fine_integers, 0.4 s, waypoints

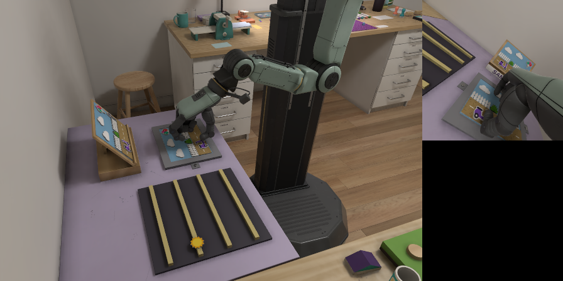R 183 -505 23, 0 -13 -99, 6 -99 13, 27, tips 23 23 132, 22 87 130, 8 52 89, -13 48 80. Base. Camera 940 -638 577, -78 20 -59, 25 97 -1
18309,-50508,2299,30146,937,-17,2743,2313,2309,13213,2222,8680,13037,793,5244,8910,-1325,4812,7961,0,0,0

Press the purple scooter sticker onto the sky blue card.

11438,-51177,5930,30716,951,-9,2908,2213,2309,12913,2141,8900,13033,795,5247,8892,-1326,4817,7884,2,0,3
